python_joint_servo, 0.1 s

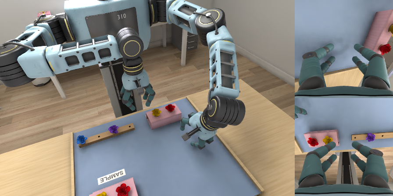R joints 94 20 -89 107 -86 91 0, 386 -1 984, 0 0 -100, -6 -100 0, 37, tips 19 -27 131, 19 27 131, -19 26 131, -19 -27 131. L joints 91 16 -116 50 -55 90 -139, 516 146 881, -41 -9 -91, -88 -20 42, 47, tips 19 31 131, 19 -31 131, -19 -31 131, -19 31 131. Torso joints 692. Base. Camera 832 -86 1411, -71 19 -67, 33 94 -9
right.servo_j([1.641, 0.348, -1.559, 1.861, -1.501, 1.588, 0.007])
right.gripper.move(0.037)
right.move_thumb(0.019, -0.027, 0.131)
right.move_index(0.019, 0.027, 0.131)
right.move_middle(-0.019, 0.026, 0.131)
right.move_ring(-0.019, -0.027, 0.131)
left.servo_j([1.592, 0.288, -2.032, 0.877, -0.960, 1.567, -2.434])
left.gripper.move(0.047)
left.move_thumb(0.019, 0.031, 0.131)
left.move_index(0.019, -0.031, 0.131)
left.move_middle(-0.019, -0.031, 0.131)
left.move_ring(-0.019, 0.031, 0.131)
torso.move(0.692)
base.move(0.000, 0.000, 0.000)

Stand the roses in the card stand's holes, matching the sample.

finish()
